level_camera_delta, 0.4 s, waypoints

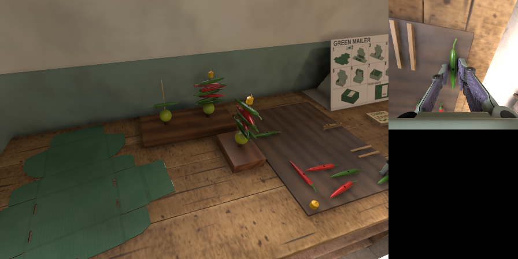R 589 468 346, 0 100 0, 43 0 -90, 21. Base. Camera 1357, 0 65 76, 100 0 0

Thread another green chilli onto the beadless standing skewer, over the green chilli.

R500500500500500500488 B500500500
